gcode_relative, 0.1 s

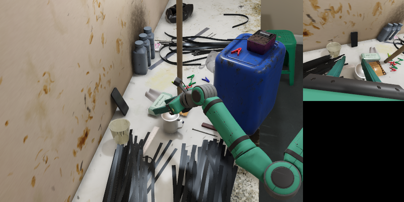R 726 -38 177, 68 -39 -63, -48 -88 2, 64. Camera 447 1080 1141, 22 -75 -63, -97 -24 -5

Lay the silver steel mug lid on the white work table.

G91 G1 X-9.8 Y-9.8 Z-5.1 A1.1 B1.1 C-0.9 S57.9
